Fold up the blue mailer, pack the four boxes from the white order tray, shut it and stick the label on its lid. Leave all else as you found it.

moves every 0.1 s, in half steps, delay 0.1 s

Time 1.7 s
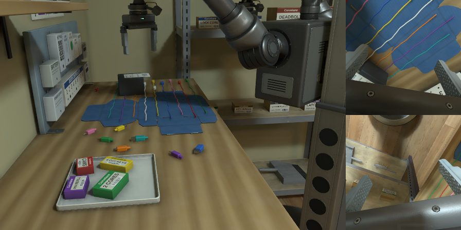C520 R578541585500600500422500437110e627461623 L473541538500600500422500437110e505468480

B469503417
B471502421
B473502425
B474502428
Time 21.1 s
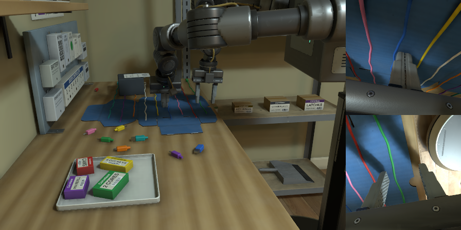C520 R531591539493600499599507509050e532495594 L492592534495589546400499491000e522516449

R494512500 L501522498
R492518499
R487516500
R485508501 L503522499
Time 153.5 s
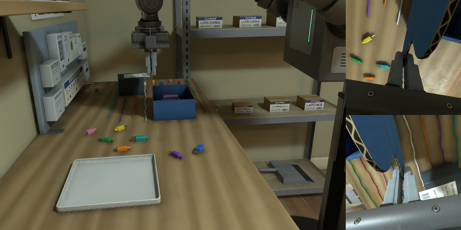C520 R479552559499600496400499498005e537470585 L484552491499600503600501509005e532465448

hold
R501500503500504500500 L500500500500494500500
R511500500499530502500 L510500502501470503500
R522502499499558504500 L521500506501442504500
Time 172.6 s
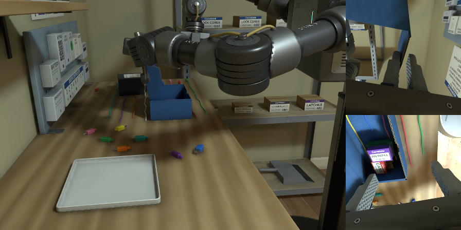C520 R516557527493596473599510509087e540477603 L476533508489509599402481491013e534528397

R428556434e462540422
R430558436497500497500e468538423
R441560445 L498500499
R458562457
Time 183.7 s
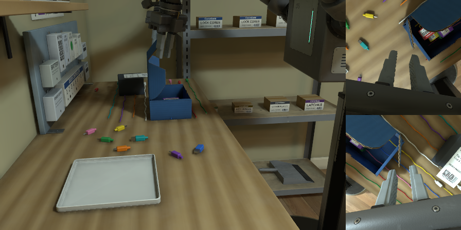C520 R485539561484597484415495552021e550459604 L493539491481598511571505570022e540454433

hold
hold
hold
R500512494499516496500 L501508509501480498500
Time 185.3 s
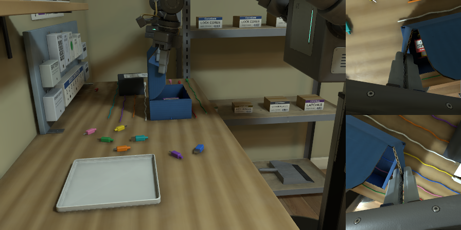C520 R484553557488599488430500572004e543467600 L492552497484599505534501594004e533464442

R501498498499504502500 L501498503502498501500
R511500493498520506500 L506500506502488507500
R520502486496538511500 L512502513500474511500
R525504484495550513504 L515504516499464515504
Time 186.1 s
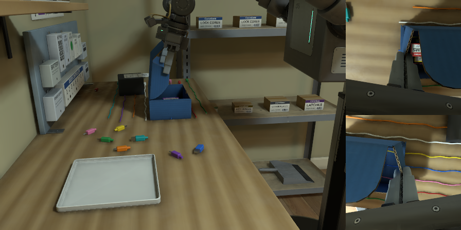C520 R489554554473596493464497593002e544468604 L495553501472596500507502600002e533464447

R518508479489548513500 L513508517505466517500
R520514486489530519500 L515512512504480523500
R521520495489512526500 L521518507504494529500
R523524500492500529500 L522522504502502530500
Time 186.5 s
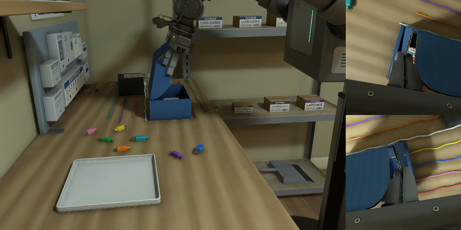C520 R493556551459591496494502600002e544469605 L498556504459591495485498599002e534464454

R523524502492498529500 L522524504501502532500
R521526501493498531500 L520524503499502533500
R518528502494498530500 L520526503497502533500e512510572
R518528502495500530500 L518526504497500533500e524508594
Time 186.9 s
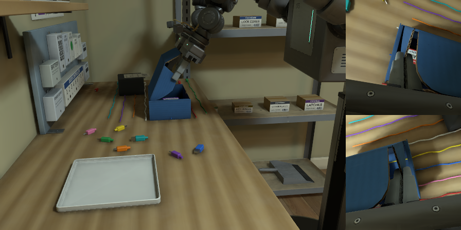C520 R497560551440579492493505600002e544474609 L502560504440580496486495599002e535466464

R516526502496500528500 L518524504497500531500e533506601
R513518500498498518500 L512516502498502518500e526504569
L504506499499502508500
hold
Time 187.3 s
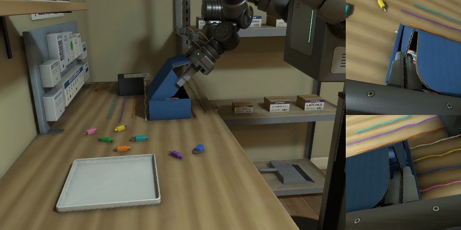C520 R499564551427568491492505600002e541478607 L505564505427568494487494599002e540467478

hold
hold
hold
R501502498498498499514
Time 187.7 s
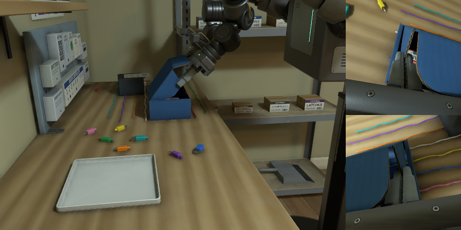C520 R500564551427568491492505600002e541478607 L505564504427568495487494599002e540467479

hold
hold
hold
R512484513491502495504
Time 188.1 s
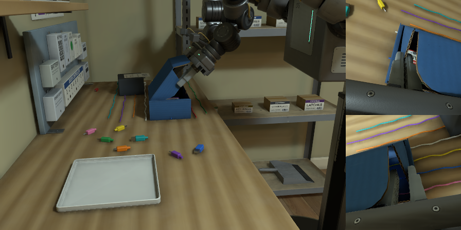C520 R500564551427568490491506599016e541479608 L505564504427568494487494599002e540467478

R532458535478504486500
R540436553465514473509e591464624
R530428558459530462500
R513430541458544451510
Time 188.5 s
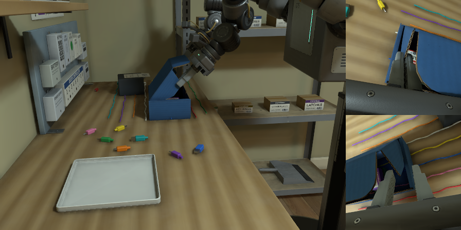C520 R505556558435574483499522597029e550476622 L504564504427568494487494599002e540467478

R496432516459552443500
R489436490462558440510
R489448473468562442500
R490462456473566446509
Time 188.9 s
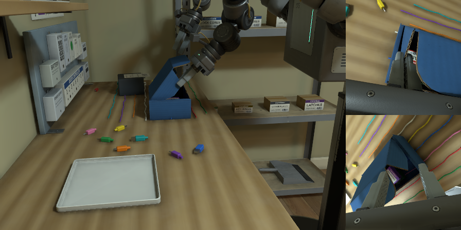C520 R505542560462590479550539577050e560465626 L505564505427568495488495599002e540467478

R490476439478570449500e459476426
R491490420481570453508e451486412
R492500404485570454500
R494510394489564460503
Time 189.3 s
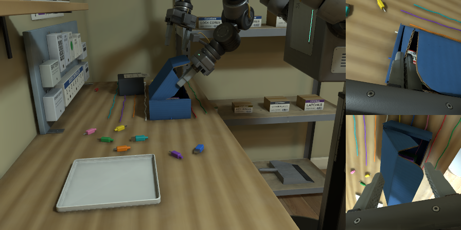C520 R503539548481596479586527543067e553462615 L505564505427568495487495599002e540467478

R495522392493554468500
R497532414496538477500
R500536453498518489500
R501530485499506497500 L500500500500500500514
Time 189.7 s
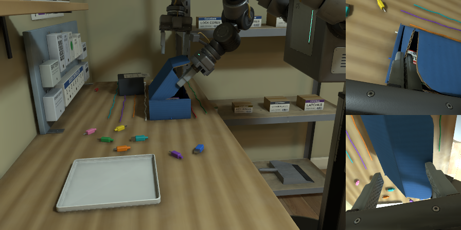C520 R502544529494597479599509511070e542466596 L504564504427568495488495599002e540467478

L501500503
hold
hold
L513490494506502500500
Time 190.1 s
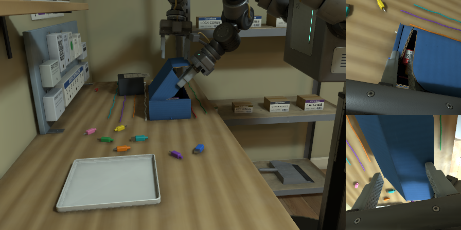C520 R502547529494597478599509510070e541468595 L505564504427568494487495599016e540467478

L533472484514508497500
L545460465520510492509
L541466440523504485500
R501502498 L514480433527502473518e477468328
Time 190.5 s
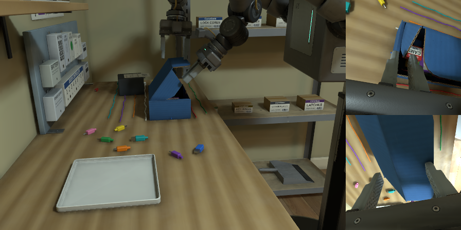C520 R502547529494597478599509510070e541468595 L511559500429571504492486599020e540462471

R501504498 L477492445530506464500e470502266
L447496458532512458510e478542239
R501506498 L426502469532516452500e490578262
L411504481532522446508e499588321
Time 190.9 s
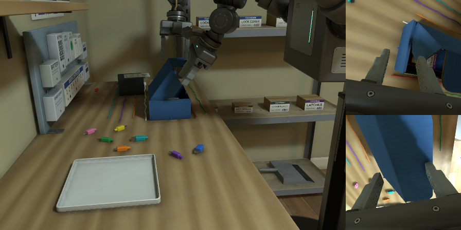C520 R502547529494597478599509511070e541469595 L504557490453585524490467594044e535465421

R504504501 L402510501529524444500e490580411
R503506503 L399518521524526445507e472570496
L403524539518524449500e455562565
R501506504 L412530549514522454503e452558610
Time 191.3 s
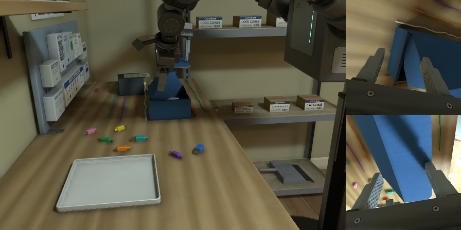C520 R502548529494597478599509511070e540469595 L485560492492590543490456589060e530479416

R503504503 L429534566511520464500e457558637
R504506501 L447542581508514473503e467564656
R504504501 L463546597505510481500
R504506501 L471552602502508484500
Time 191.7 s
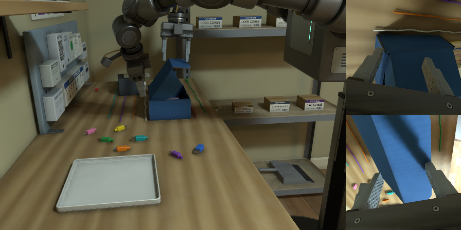C520 R503549529494597478599509510070e540469596 L474567504514587548491453588066e524488436

R504504501 L484560598502506488500
R504506499 L500574587500504494500
L515570565
R503506499 L522550538
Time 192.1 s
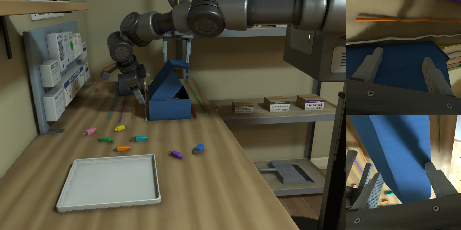C520 R503550529494597478599509510070e540470596 L473579523523585547491453588066e525506466

L518524515
hold
R501500498 L504502501
hold
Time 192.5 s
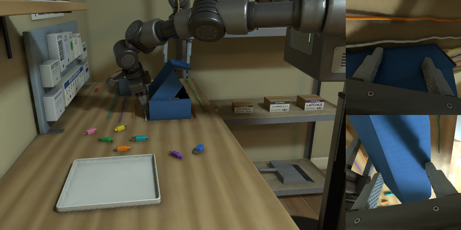C520 R504550529494597478599509511070e540470596 L475584526522585548491453588066e526510468

R500500500500500500500
R503502499
R505510498
R507520498500502500500
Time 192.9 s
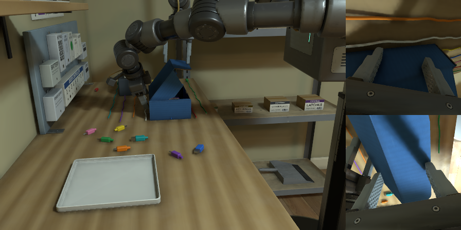C520 R504551529494597479599508511070e540470596 L475584526522585548491453588066e526510468

R505524498
R503526499
R501524498
R501526498e496510499
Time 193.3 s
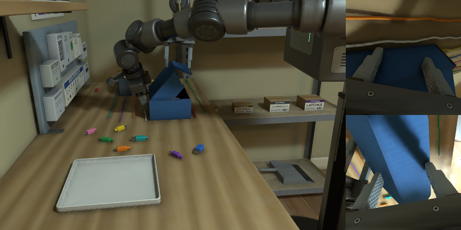C520 R505555529494597479599508510070e539473596 L476584526522585548491453588066e526509468

R498526499501502504500
R494526498499502508500
R492524497498500510500
R492524499498500510500
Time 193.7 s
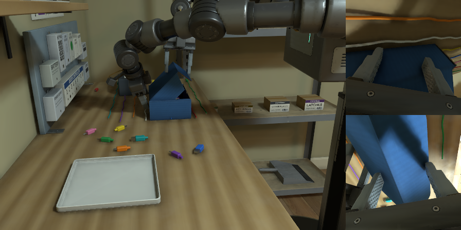C520 R504560529490597478599512509070e538476597 L476584526522585548491453588065e526510468

R490524498499500508500
R487526500
R485524499500500500500
R484524498501500498500
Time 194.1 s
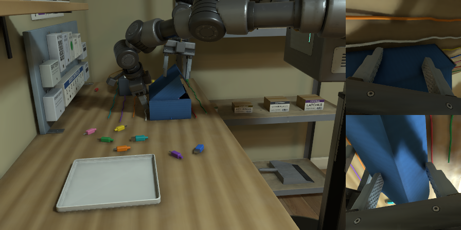C520 R502565528488597478598515509070e537479596 L476584526522585548491453588065e526510468

R485524499
R487522500
R492516499
R494510500
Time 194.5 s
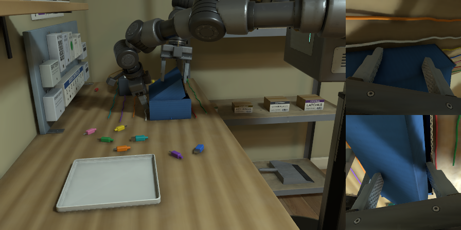C520 R500568528488597478599514509070e536481595 L475584526522585548491453588066e526509468

hold
hold
R500504500499500502500
R503510499498500510500
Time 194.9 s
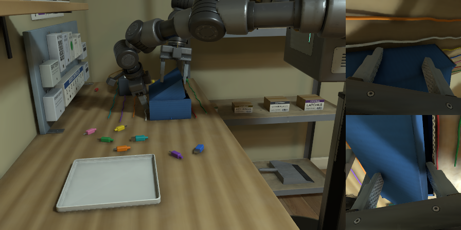C520 R500569528488597478598515509070e535482595 L475584526522585548491453588066e526510468

R507516498497500520500
R511520500497500526500
R513518498497500525504
R519510500500500506500
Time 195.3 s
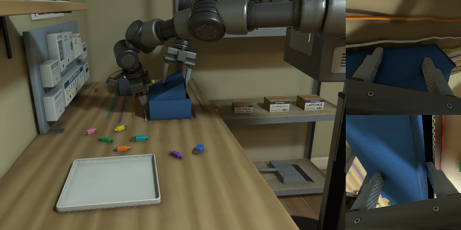C520 R501571528475594477596528509071e536483598 L476584526522585548491453588066e526510468

R525502501502500484500e501492496
R523500502503500469500e498492487
R516504502503500467500e495498483
R510512502504500465500e490510480
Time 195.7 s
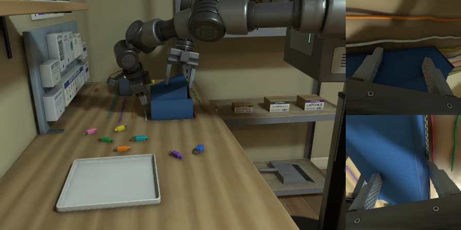C520 R505572528483596478598519509075e536483598 L476584526522585548491453588066e526510468

R508520501503500467500e489514473
R506526500503500475500
R504528501
R502520501
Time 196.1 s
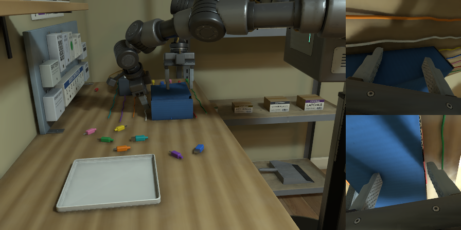C520 R506575528501598479600501509074e534485594 L476584526522585548491453588066e526510468

hold
R502506501
hold
hold
R495456507502500494496 L494456481501504498495
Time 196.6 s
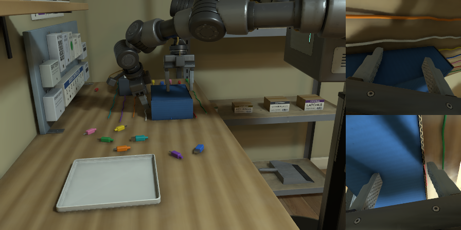C520 R506576528501598479600501509075e534486594 L476584526522585548491453588066e526510468

R486408521506500494492 L490414462499502497500
R464386547515500493500 L502392454493484495492
R448402573523500489500 L526406463488460491492
R435420591527500489492 L539432476481440487500
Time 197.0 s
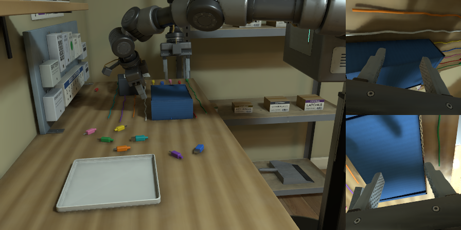C520 R502561535505599486600497509067e537474590 L476569520522586547485456588053e524494457

R429432602525500494500e514444439 L539456486478428486492
R429448613520500509492 L540476495475422482500
R433462625514502526500 L541480498475418482496
R447488634508502548492 L544482501476418483500e504480484
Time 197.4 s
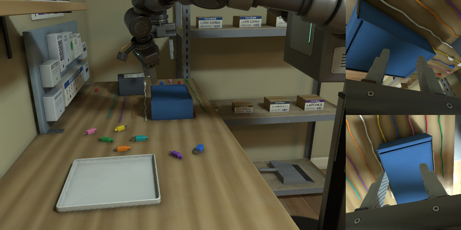C520 R488548555505600500600495508051e540465587 L483561517509591541440472575040e524488445

R456508639506502566500 L544480501476418485497
R468528629507500581492 L545482499474418484500
R481536610508500588500e568534659 L545484499475420482500e508474531
R491540597512500591495e562554635 L544484497476420483500e515454540
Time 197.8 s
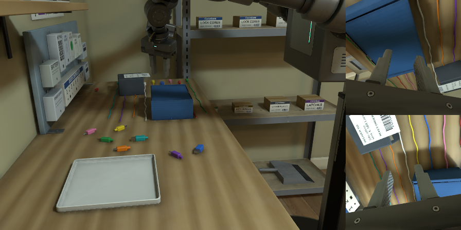C520 R481549578468595505595531508035e549466611 L491558517500596529409487541037e525485445

R500538583511502587500e550574614 L541484493478424484500e521446542
R504524555509502558500 L529488496485450488500e515466529
R506512525503502527500 L513494498493478495497e507484515
hold
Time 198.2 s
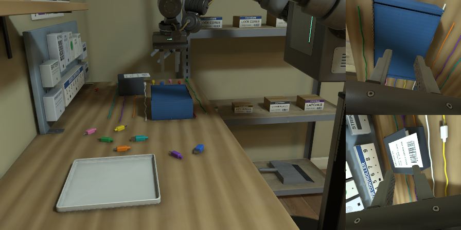C520 R481557595425565512566575511030e559477633 L498555516499599514400499495037e528476452

hold
R499498496 L499500497501500498500
L502500501
hold
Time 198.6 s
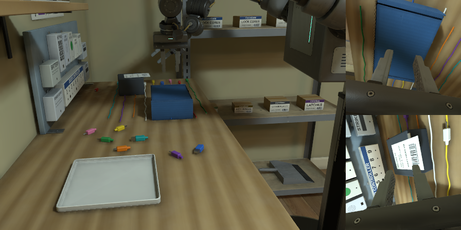C520 R480557594423562512564576512030e559478634 L498555515499599514400500493034e528476452

hold
hold
hold
hold
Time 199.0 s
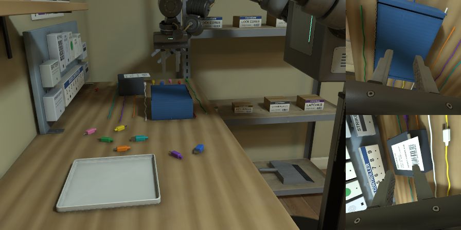C520 R480557595423562512564576511030e559478634 L499555516499599514400500493034e528476452

L500500500
L499500497
hold
hold
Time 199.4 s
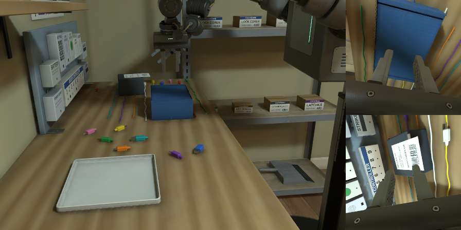C520 R480557595423562512564576511030e559478634 L498555515499599514400500493034e528476452

hold
hold
R494522500499500508497e500538517
R489542500496498516500e501578532
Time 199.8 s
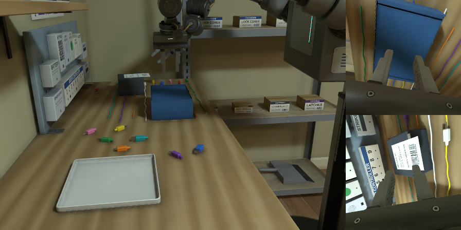C520 R480557595422561512562577511030e559480634 L498555515499599514400500493034e528476452

R486558503497498520500e510604544
R483556507497500520493e517602540
R480554508496500518500e518592532
R475546506497500514496e511580521
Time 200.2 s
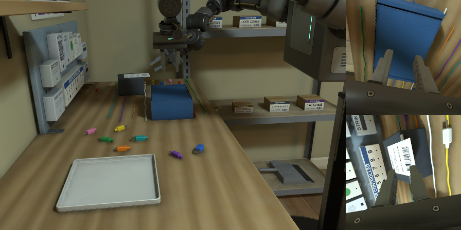C520 R477567595416553511554584510022e560495640 L498555515499599514400500493034e528476452

R473532505
R471520502501500504496
R471514502
R470516502499500502494
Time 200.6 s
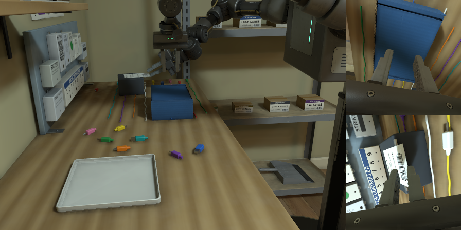C520 R473573596413548510549586510014e561506642 L499554515499599514400500493034e528476452

R469518504
R470512502499500502497 L489506500
R470512500
R475504499
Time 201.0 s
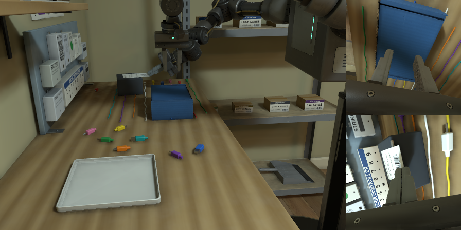C520 R472574597413548510549587510000e561507642 L499554515499599514400500493034e528476452

R494488500
R507470505499502502500
R514454507498502506500
R519448507498500510500
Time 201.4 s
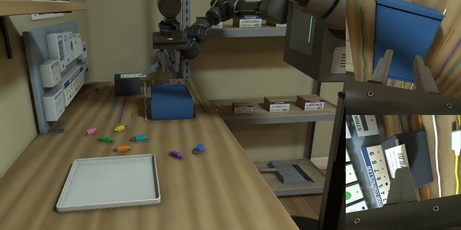C520 R470571596413548510548587509000e560506642 L498555515499599514400500493034e528476452

R518444504498500512500e523480519 L504498501
R514450503498500510500
R508468501
R503488499499500502500
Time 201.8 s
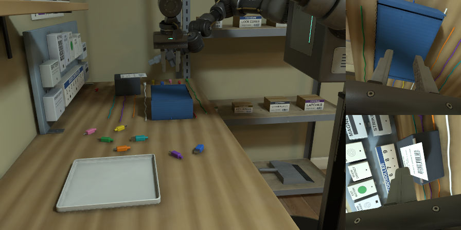C520 R474561598410542510542590508000e565502646 L499555515499599514400500493034e528476452

L498500499
hold
hold
R503520499501500504514
